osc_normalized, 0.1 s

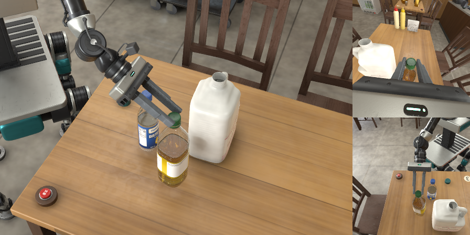R 725 388 279, 60 56 -57, 68 -73 0, 35. Camera 1453 68 1205, -59 27 -76, 39 92 2

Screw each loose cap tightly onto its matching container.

[-0.001, -0.004, -0.007, 0.013, -0.001, -0.111, 1.00]
